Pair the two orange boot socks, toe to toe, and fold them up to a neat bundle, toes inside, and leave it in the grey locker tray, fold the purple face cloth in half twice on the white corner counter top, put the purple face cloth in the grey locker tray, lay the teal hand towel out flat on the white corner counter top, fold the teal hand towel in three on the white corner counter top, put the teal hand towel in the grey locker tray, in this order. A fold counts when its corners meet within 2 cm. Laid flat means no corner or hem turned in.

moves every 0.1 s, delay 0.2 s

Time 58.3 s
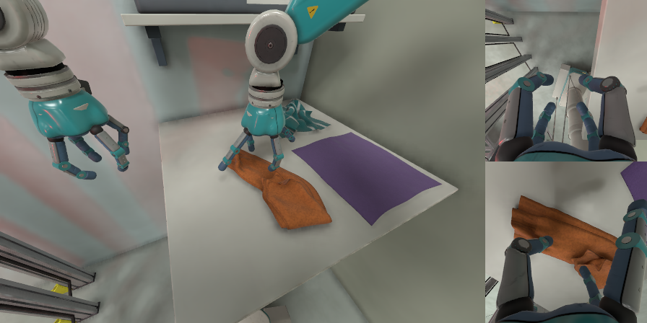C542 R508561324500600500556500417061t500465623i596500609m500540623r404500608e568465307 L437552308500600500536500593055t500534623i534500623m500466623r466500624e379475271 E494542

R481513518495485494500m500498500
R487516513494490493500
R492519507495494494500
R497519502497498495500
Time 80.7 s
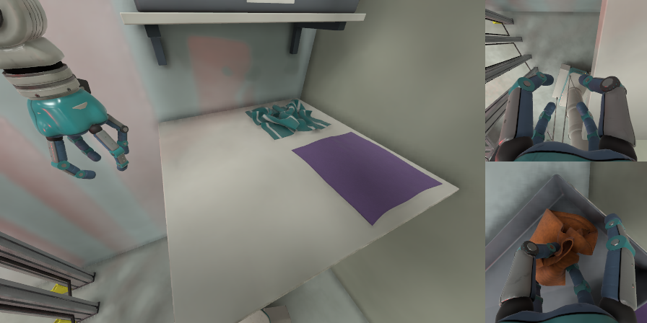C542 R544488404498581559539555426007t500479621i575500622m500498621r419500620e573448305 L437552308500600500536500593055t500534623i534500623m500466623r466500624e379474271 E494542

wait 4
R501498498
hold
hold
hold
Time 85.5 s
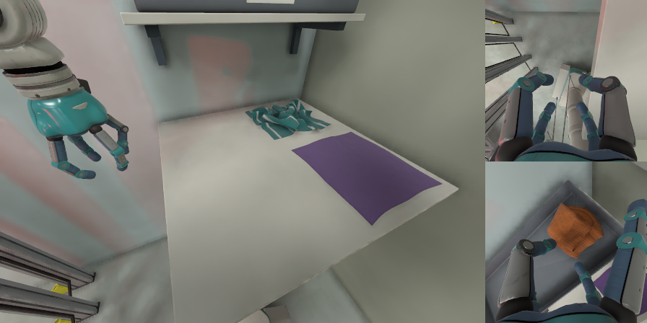C542 R540471388490581558537557426044t500472623i596500609m500528623r407500612e586434299 L436552308500600500536500593055t500534623i534500623m500466623r466500624e379474271 E494542

R488503443489499503500
R489510445488499502500
R489521450488499500500
R489530455488500498500
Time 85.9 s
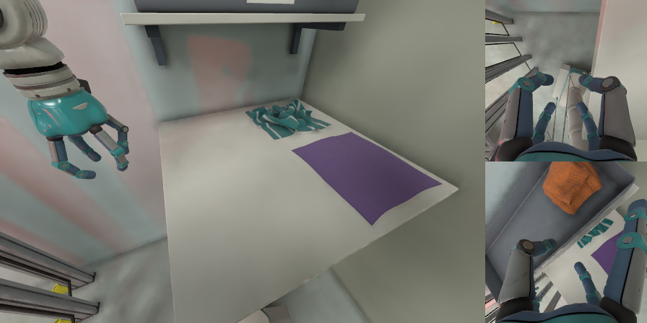C542 R535472364485588544536547419044t500472623i596500609m500528623r407500612e596427292 L436552308500600500536500593055t500534623i534500623m500466623r466500624e379474272 E494542

R491538459488501497500
R492541461489502496500e497504504
R493543463489501496500e494505506
R492543464490501496500
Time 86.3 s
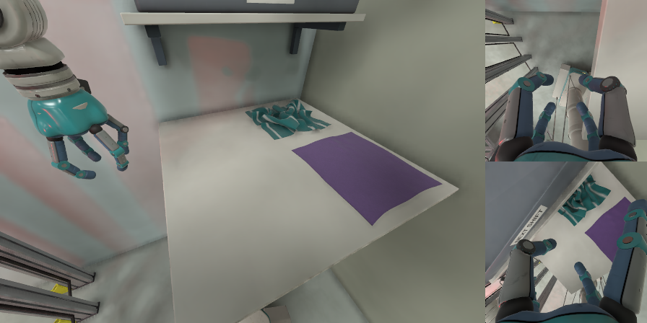C542 R531486345488595529536531412044t500472623i596500609m500528623r407500612e599428291 L437552308500600500536500593055t500534623i534500623m500466623r466500624e379474271 E494542

R494534472492501497500
R497515486
R500502495
hold
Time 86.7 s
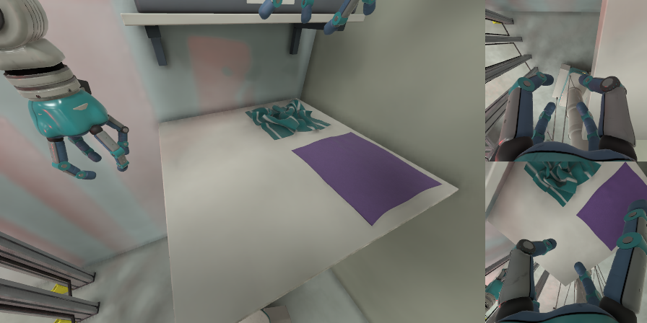C542 R529503332494598517536518408044t500472623i596500609m500528623r407500612e597431294 L437552308500600500536500593055t500534623i534500623m500466623r466500624e379475271 E494542

hold
R500498500 Lt500502501i503500501m500498501r497500500
Lt500511503i514500502m500489503r483500502
Lt500524503i536500500m500475503r464500500
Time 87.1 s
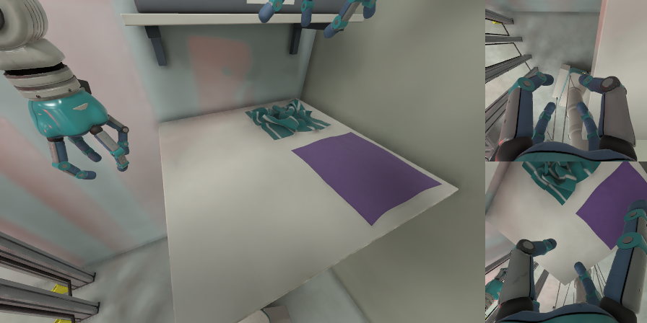C542 R529503331493598516536518408044t500472623i596500609m500528623r407500612e597431294 L437552308500600500536500593055t500534623i534500623m500466623r466500624e379475271 E494542

Lt500529500i555500487m500467499r448500489
Lt500525498i546500484m500472497r455500483
Lt500515497r472500485
Lt500509498i512500491r487500491
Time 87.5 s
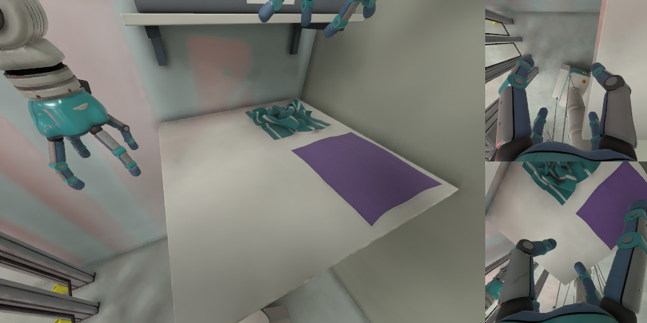C542 R529503332493598516536518408044t500472623i596500609m500528623r407500612e597431294 L437552308500600500536500593108t500561626i577500621m500439626r424500622e379475271 E494542

Li506500495
Lt500502499r498500498
R504509497499500500500t500502499m500497499 Lt500489500m500508500r499500499
R513529493498499499500t500509497i497500502m500488496r498500498 Lt500488500m500512500
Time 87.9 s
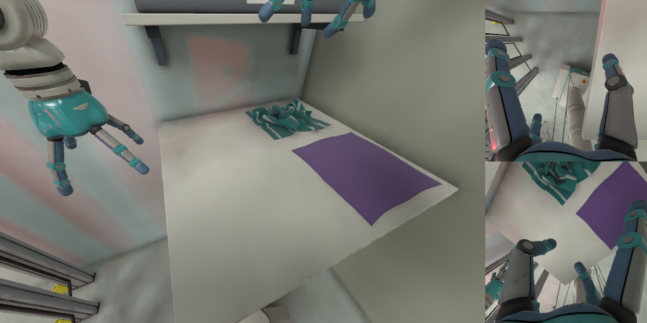C542 R529503332493598516536518408044t500472623i596500609m500528623r407500612e597431294 L437552308500600500536500593126t500573623i595500609m500428624r404500609e379475271 E494542

R519544490497499498500t500503499i500500501m500496499r496500497 Lt500489499m500510499
R521548489496499498500t500509498i497500502m500488496r498500498 Lt500492500m500509499
R520547489496499499500t500499501i502500499m500500501r496500497e508520504 Lt500494500m500510499
R520547488497499499500t500497502m500505503 Lt500495500m500511500
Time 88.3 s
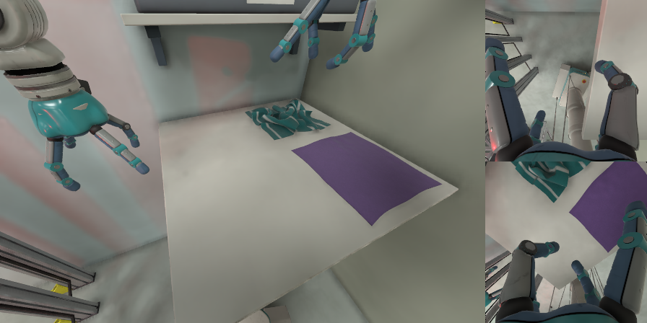C542 R534516329495599513537514408031t500477621i594500610m500521621r407500612e599436295 L437552308500600500536500593107t500560623i596500608m500439624r404500608e379475271 E494542

R520546488497499498500m500508503 Lt500495500m500511500
R521547489496500498500t500497501r497500497 Lt500494500m500512500
R521547489496499498500 Lt500493500m500512500
R520547489497499498500r497500497 Lt500492500m500512500
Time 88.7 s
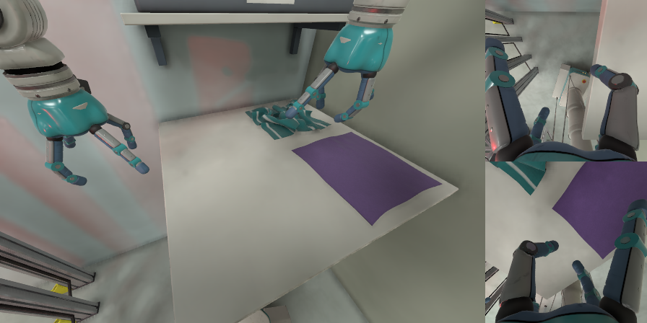C542 R543537324497600507539508408036t500475623i596500609m500524623r406500610e603445297 L437552308500600500536500593088t500553623i596500608m500452623r404500608e379474271 E494542

R519546489497499498500e501527504 Lt500492500m500512500
R518546490497499499500e501526503 Lt500493500m500512500
R514539493498499499500e499525503 Lt500490500m500507500
R508528495e498518502 Lt500488500m500506500
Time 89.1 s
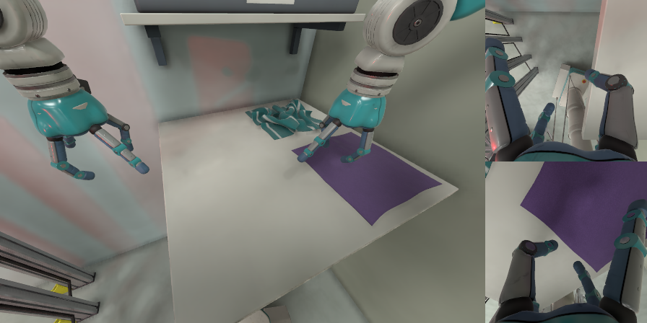C542 R552558320500600502540501408038t500474623i596500609m500526623r406500611e605457299 L437552308500600500536500593064t500544623i596500608m500466623r404500608e379475271 E494542

R502519498 Lt500488500m500504500
R501516499 Lt500497499m500506498
R500512499 Lt500489496i497500503m500518493r503500503
Lt500496499i500500501m500504499r501500500
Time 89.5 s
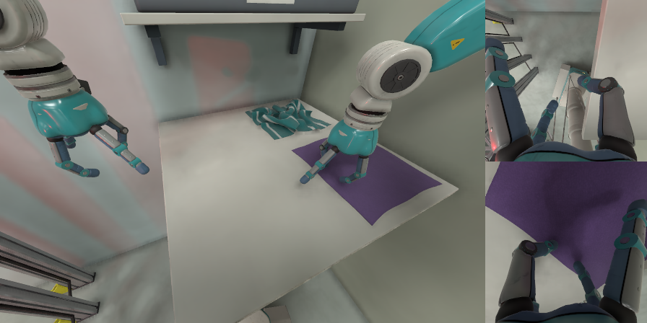C542 R555570318500600500540500409038t500474623i596500609m500526623r406500610e604465300 L437552308500600500536500593044t500530623i596500608m500473623r404500608e379475271 E494542

R501502499 Lt500489497i497500503m500511496r503500502
Rm500501501 Lt500501502i501500499m500491503r499500499
Rt500499501 Lr498500498
R495502497t500502500m500497500r498500498 Lr496500496
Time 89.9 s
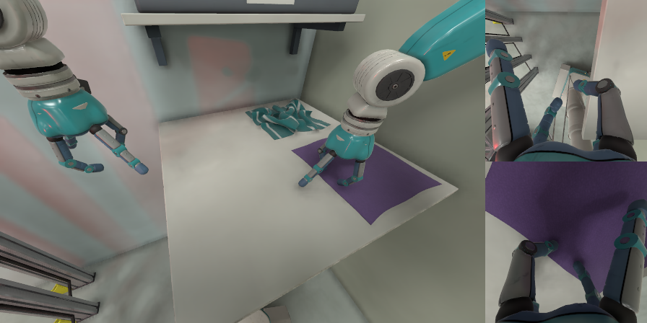C542 R555572318500600501540500409037t500475623i596500609m500525622r406500610e603467300 L437552308500600501536500593025t500522621i594500610m500484620r408500612e379474272 E494542

R486502493t500505498i497500502m500492498r501500500
R475502488t500506498i494500505m500491497r504500503 Lr498500498
R466501484t500503499m500496499r504500504
R461500482t500499501i495500504m500501501e471505510 Lr498500498
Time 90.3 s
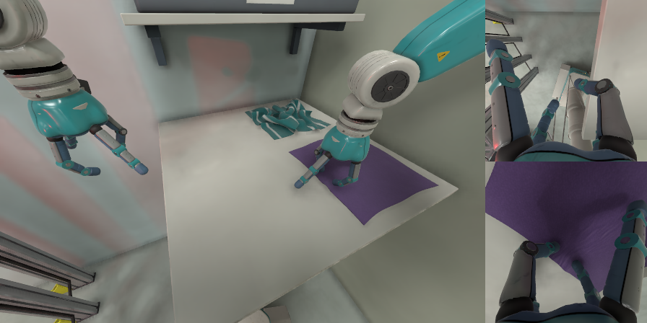C542 R551572317500600501540500409028t500479621i594500610m500520621r408500612e602468301 L437552308500600500536500593037t500526623i595500610m500475623r408500612e379474272 E494542

R460500482t500497502i495500503m500503502r499500499 Lr498500498
R460500482i498500502m500504502 Lr498500498
R460500482t500497502
R461500482i502500499
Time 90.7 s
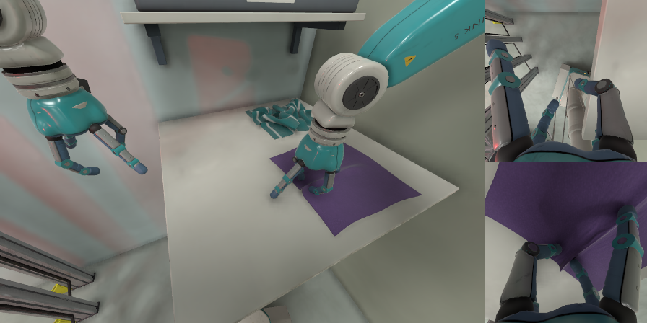C542 R535572310501600501540500409023t500481621i588500615m500518620r411500615e591470305 L437552308500600500536500593038t500526623i595500610m500474623r409500613e379474272 E494542

R461500482t500497502i504500497m500503502r498500499 Lr496500497
R460501482500501501500i505500496m500503502r498500498
R460501482r497500498e464509500
R461501481e462509498 Lr497500497
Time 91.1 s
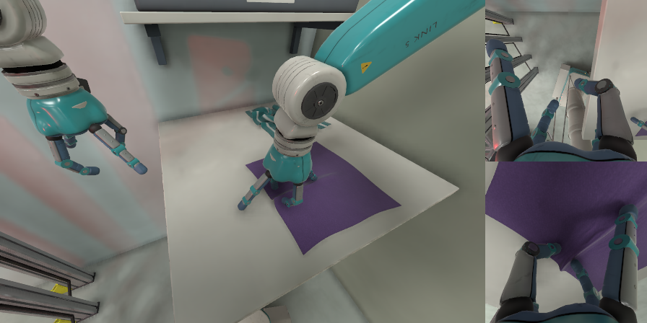C542 R518572303501600501540500409026t500480622i591500613m500520621r409500613e578474307 L437552308500600500536500593038t500526623i595500610m500474623r409500613e379474272 E494542

R460501481i502500498r498500498e462511496 Lr497500497
R461501482r498500498e465510495 Lr497500497
R461501482
R469501485r499500499
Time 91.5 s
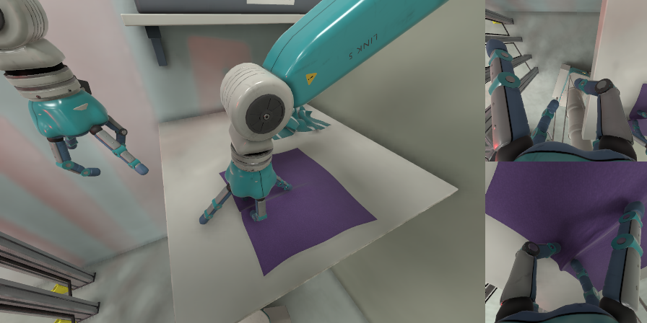C542 R502572296500600501540501408027t500480622i594500611m500520622r407500612e563477306 L437552308500600500536500593038t500526623i595500610m500474623r407500611e379474272 E494542

R484501491
hold
hold
Rr499500500
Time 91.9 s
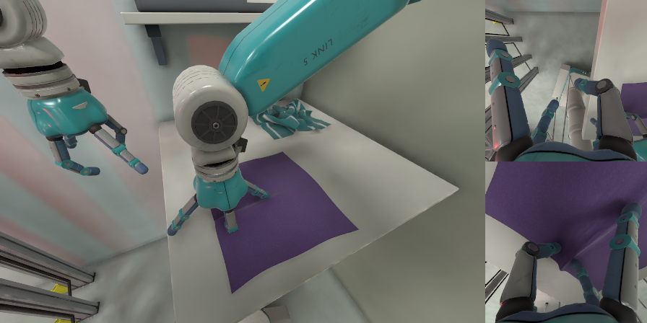C542 R492572291500600501540501408027t500480622i592500612m500520622r406500610e552480304 L437552308500600500536500593038t500526623i595500610m500474623r407500611e379474272 E494542

R504497501 Lt500498499m500502499r497500497
R510490504 Lt500494498i500500499m500507498r499500499
R515484506 Lt500498500i501500499m500501500r497500497
R517482507t500496500i503500497m500504500r498500499 Lt500496499i500500499m500506499r498500498
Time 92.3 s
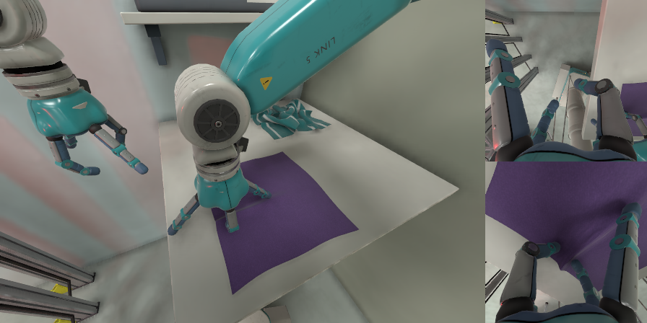C542 R493571292500600500540500408029t500479623i592500612m500521622r405500610e552479304 L437552308500600500536500593036t500525623i595500610m500475622r407500611e379474271 E494542

R524486509500501500500 L509501492500494500500t500503501i502500498m500497501r497500497
R536491514499503500500 L525504479500483500500i503500497m500497501
R546495518500505500500 L538507471500474500500i503500497
R549498519500506499500e542488501 L543508472500471500500m500498501
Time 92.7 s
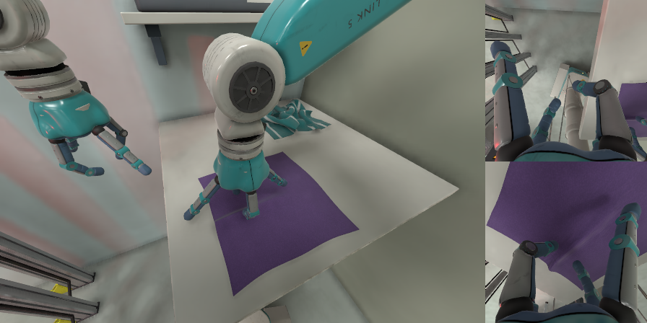C542 R502565296500600500539500408036t500475623i592500612m500524623r404500609e561474306 L439553306500600500530500595031t500523622i592500612m500478622r408500612e379475272 E494542

R548500519500505499500 L542509477500476500500
R547501519500505500500 L540510482500484499500i506500495
R548501519500505500500 L540510488500490499500
R549501519500505500500 L540510492500493500500i503500497
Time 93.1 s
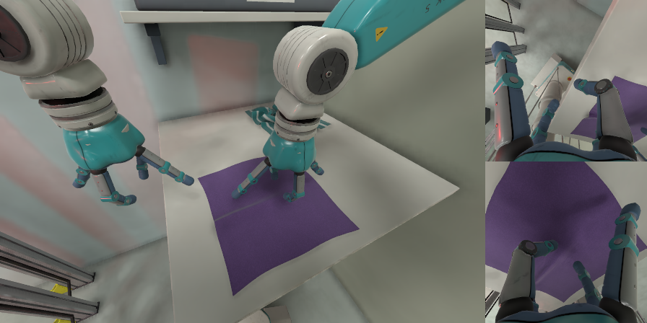C542 R522564304500600500531500405038t500474623i592500612m500525623r405500610e579469307 L457556295500600500494500600036t500525623i592500612m500475623r408500612e388482277 E494542

R537500515500504500500 L540510494500494500500i502500498e537514513
R518499506 L541510495500494500500
R504499501 L541510497501494500500i502500498
L540511496500494500500i503500497
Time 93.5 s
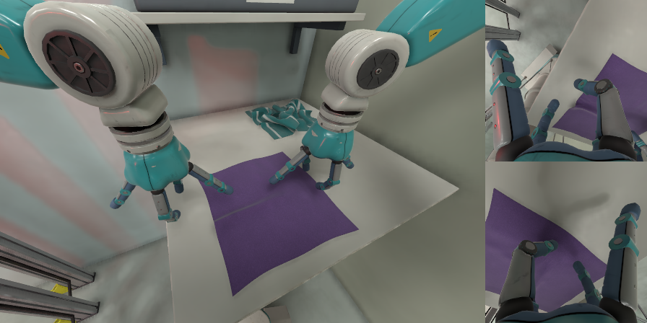C542 R539566311500600500525500403038t500474623i592500612m500525623r405500610e595467303 L474562292500600500483500599036t500525623i594500610m500475623r408500612e402491283 E494542

L532508497500495500500
L516503498
R499498499 Li502500498
hold
